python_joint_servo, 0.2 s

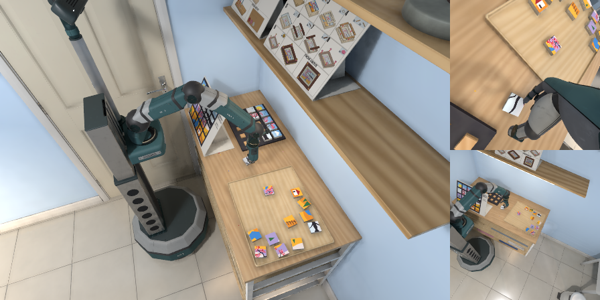R joints 25 55 81 54 71, 565 -191 68, -6 65 -76, -17 -75 -64, 37, tips 15 10 125, 15 83 125, 7 43 74. Torso joints 677. Base. Camera 162 -1058 1227, 19 62 -76, 93 -36 -6
arm.servo_j([0.430, 0.952, 1.416, 0.936, 1.237])
arm.gripper.move(0.037)
arm.move_thumb(0.015, 0.010, 0.125)
arm.move_index(0.015, 0.083, 0.125)
arm.move_middle(0.007, 0.043, 0.074)
torso.move(0.677)
base.move(0.000, 0.000, 0.000)

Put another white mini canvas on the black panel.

arm.servo_j([0.427, 0.880, 1.550, 0.696, 0.884])
arm.move_thumb(0.015, 0.011, 0.125)
arm.move_index(0.015, 0.082, 0.125)
